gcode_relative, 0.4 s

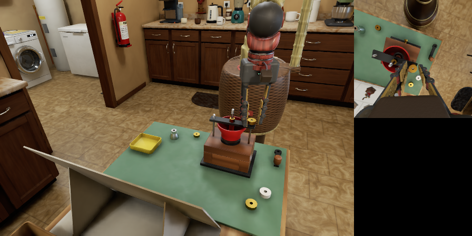R 632 49 1034, -1 0 -100, -31 95 0, 34. Camera 1267 78 1399, -79 -35 -51, -38 93 -5

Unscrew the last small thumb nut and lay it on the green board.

G91 G1 X-0.4 Y0.1 Z0.1 A0.0 B0.0 C0.0 S19.0
